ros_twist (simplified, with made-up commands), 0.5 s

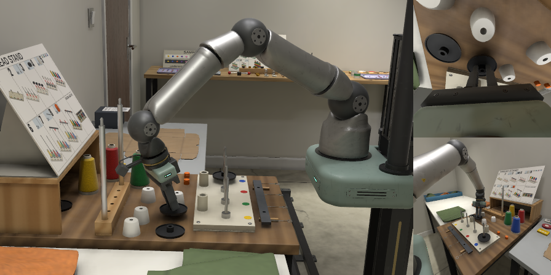R 533 261 839, -30 -16 -94, 47 -88 0, 16. Camera 442 1478 1353, 1 -96 -27, -100 -1 2

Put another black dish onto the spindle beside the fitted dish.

twist: {linear: {x: -0.079, y: -0.088, z: 0.164}, angular: {x: 0.00, y: 0.00, z: -0.03}}
gripper: {position: 0.011}
